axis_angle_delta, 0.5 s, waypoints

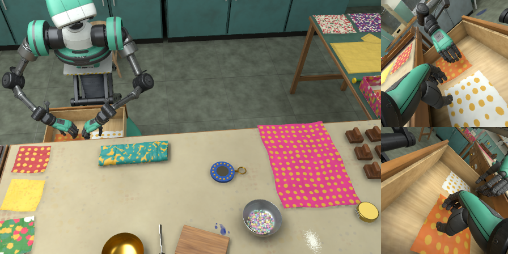R 399 -105 737, 0 3 -100, 0 100 3, 42, tips 15 19 124, 21 75 125, 4 75 125, -13 76 122, -28 78 110. L 479 52 807, -1 -2 -100, 1 100 -2, 42, tips 15 -19 124, 21 -75 126, 4 -76 125, -13 -76 121, -28 -78 109. Base. Camera 1759 421 2270, -66 8 -75, 10 99 1

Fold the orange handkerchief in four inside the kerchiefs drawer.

right position: 0.0 0.0 -1.2; rotation: -0.01 -1.00 -0.04 0.1; gripper: 4.1; thumb: 0.0 0.0 0.0; index: 0.0 0.0 0.0; middle: 0.0 0.0 0.0; ring: 0.0 0.0 0.0; little: 0.0 0.0 0.0
left position: 0.0 -0.8 -0.7; rotation: -0.37 -0.88 0.28 0.1; thumb: 0.0 0.0 0.0; index: 0.0 0.0 0.0; middle: 0.0 -0.1 0.0; ring: 0.0 0.0 0.0; little: 0.0 0.0 0.0
base: 0.0 0.0 0.0
